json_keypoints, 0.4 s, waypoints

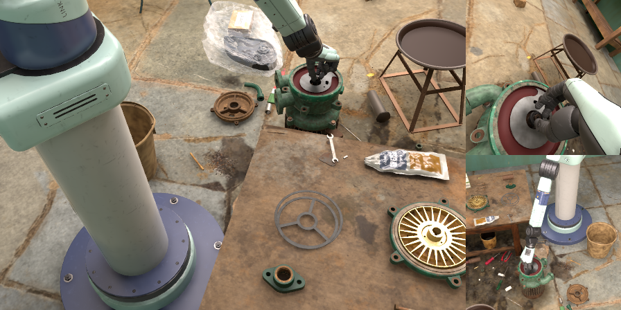R 683 73 318, -3 0 -100, 99 11 -3, 10, tips 15 37 124, 26 67 127, 6 58 126, -10 40 66, -21 39 59. Camera -54 -648 1187, 32 55 -77, 82 -57 -6
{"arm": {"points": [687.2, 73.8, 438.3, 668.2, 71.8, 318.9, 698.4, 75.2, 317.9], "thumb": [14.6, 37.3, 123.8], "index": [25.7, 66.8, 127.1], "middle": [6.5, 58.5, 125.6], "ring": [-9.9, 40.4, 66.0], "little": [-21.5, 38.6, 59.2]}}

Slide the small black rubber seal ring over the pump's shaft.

{"arm": {"points": [685.6, 70.2, 444.0, 672.8, 73.0, 324.3, 692.8, 73.6, 323.9], "thumb": [14.6, 42.9, 122.6], "index": [23.6, 58.5, 125.5], "middle": [6.6, 58.4, 126.6], "ring": [-10.1, 40.4, 65.5], "little": [-21.3, 39.3, 58.8]}}
